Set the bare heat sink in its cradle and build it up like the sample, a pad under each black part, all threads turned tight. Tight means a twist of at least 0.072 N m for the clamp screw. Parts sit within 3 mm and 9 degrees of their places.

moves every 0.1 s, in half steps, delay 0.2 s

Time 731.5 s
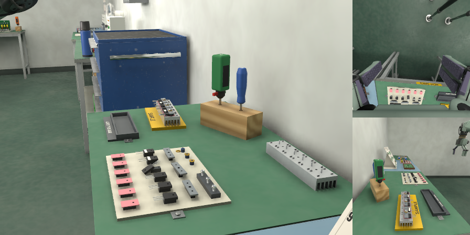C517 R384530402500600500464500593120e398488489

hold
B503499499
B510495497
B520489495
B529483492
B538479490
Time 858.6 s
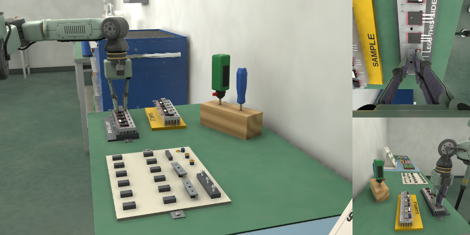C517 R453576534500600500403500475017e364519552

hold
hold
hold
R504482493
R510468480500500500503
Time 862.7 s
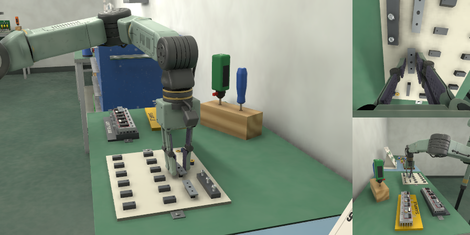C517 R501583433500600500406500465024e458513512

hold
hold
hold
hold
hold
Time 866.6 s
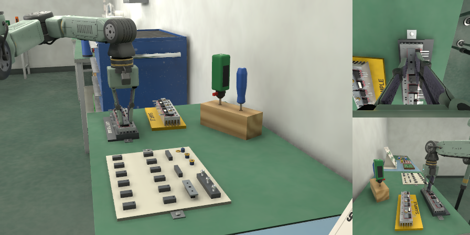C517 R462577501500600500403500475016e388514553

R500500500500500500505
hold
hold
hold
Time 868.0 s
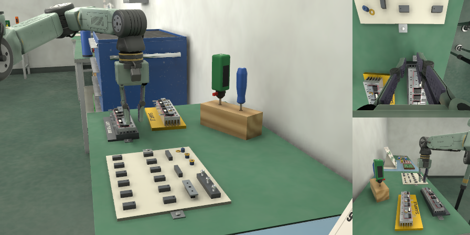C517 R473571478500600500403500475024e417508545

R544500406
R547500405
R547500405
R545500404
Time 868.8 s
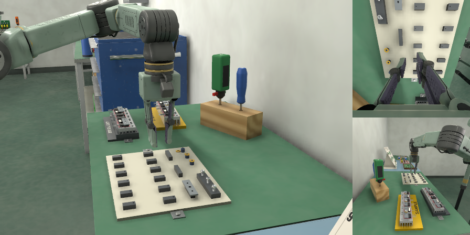C517 R493571437499600501403499475024e454506515

R545504408
R539514421
R529524439
R518534464
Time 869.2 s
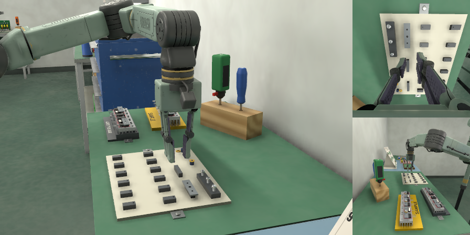C517 R503571417499600500403499475024e465508496

R508536484
R504524497
hold
R499502502
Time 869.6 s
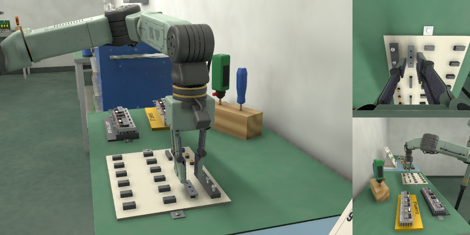C517 R506578410500600500403500475024e467511492

hold
hold
hold
R502504501
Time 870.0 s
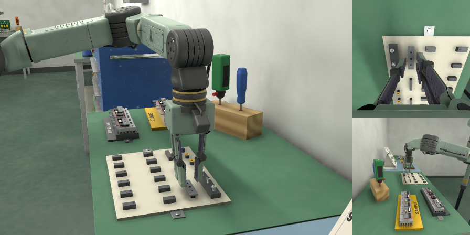C517 R506578411500600500403500475024e467512492

R502512501
R500516500
R500518500
R500516500
R500514500
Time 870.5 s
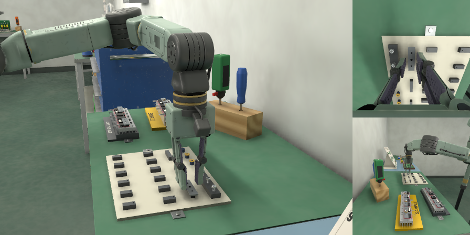C517 R506581411500600500403500475024e467513492

hold
hold
R500500500500500500486
hold
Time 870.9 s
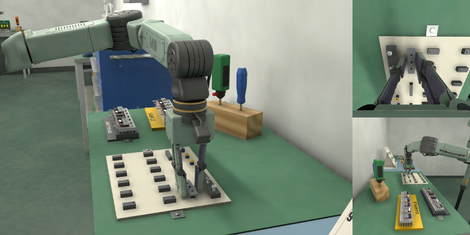C517 R506583411500600500403500475024e468514492

hold
hold
hold
hold
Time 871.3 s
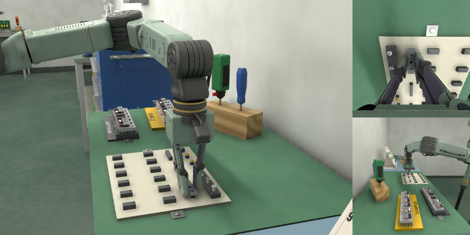C517 R506583411500600500403500475016e468514492

R500500500500500500493
hold
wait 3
R500476500
R497454505
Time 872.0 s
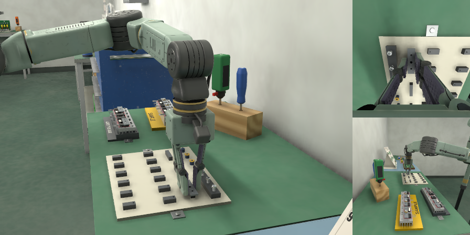C517 R506583411500600500403500475016e468514492

R486440531
R474442559
R463462585
R458486595
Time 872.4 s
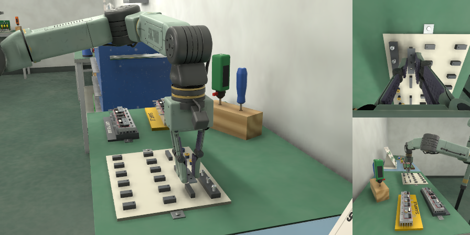C517 R504574415500600500403500475016e464508498

R457498601
R454500602
R454502602e434508590
R454502602
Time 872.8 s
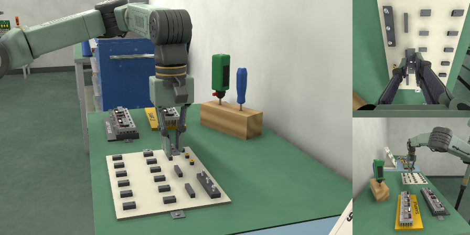C517 R495570435501600500403501475016e452506518

R457502601
R456500599
R455500601
R454500602
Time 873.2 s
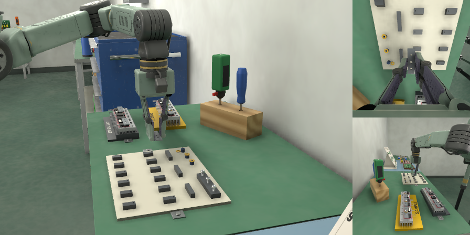C517 R485570457501600500403500475016e435507535

R456500603
R455500601
R455502601
R455502601
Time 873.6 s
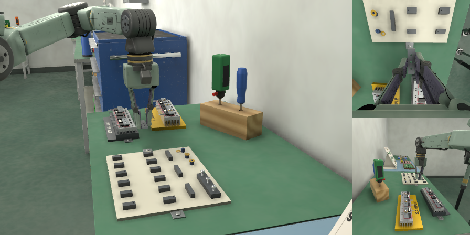C517 R475570478500600500403500475016e412509547

R457500601
R458500600
R457502597
R461506588
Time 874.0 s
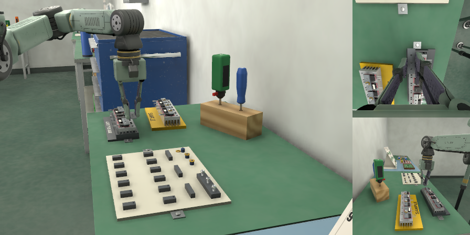C517 R465570500500600500403500475016e389512553

R472514562
R483520538
R494514517
hold
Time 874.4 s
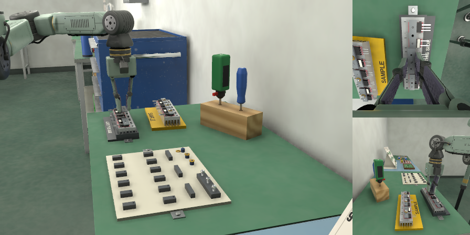C517 R458573516500600500403500475016e375515553

hold
R500502500
R500506500
R500512500
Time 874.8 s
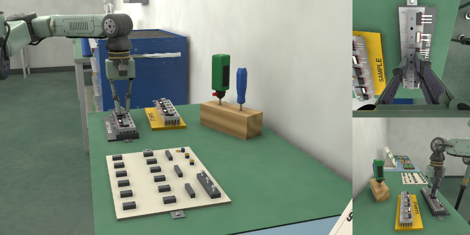C517 R457574517500600500403500475016e375515553

R501514498
R500510500
R500504500
hold
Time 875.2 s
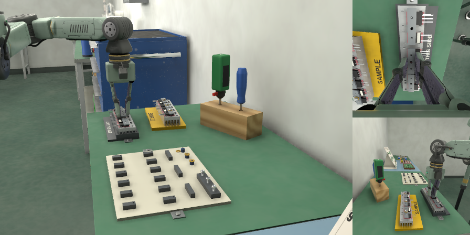C517 R457576517500600500403500475016e375516554

hold
R500500500500500500510
R500500500500500500505
hold
hold
